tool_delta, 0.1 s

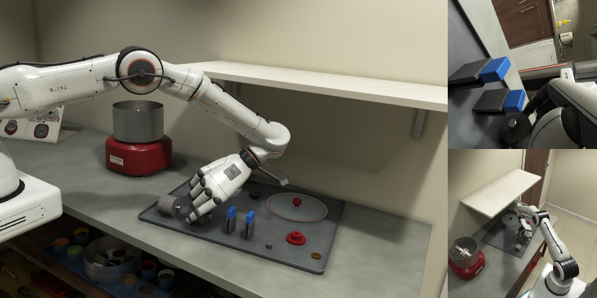R -38 515 940, -52 80 31, -53 -2 -85, 47, tips 22 20 177, 22 114 178, 9 62 105, -14 57 93, -30 56 85. Base. Camera 1355, 2 32 95, 100 -5 0

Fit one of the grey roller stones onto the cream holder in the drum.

R500500500500500500494t500508500i500494500m500500500l500500500 B500500500
